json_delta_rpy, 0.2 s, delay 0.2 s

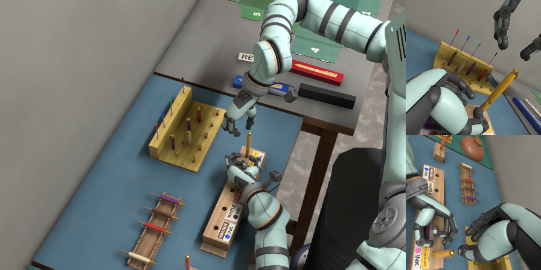R 425 -14 1020, -13 -11 -98, 76 63 -17, 16, tips 13 25 105, 17 54 105, 3 55 106. L 410 -13 923, -8 -97 -22, -99 6 9, 8, tips 15 -25 90, 15 -55 92, 6 -36 61. Base. Camera 319 777 1999, 15 -60 -78, -97 -24 0

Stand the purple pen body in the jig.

{"right": {"position": {"x": 1.8, "y": 0.7, "z": 0.9}, "grip": 0.21}, "left": {"position": {"x": 0.5, "y": 1.4, "z": 0.2}}}
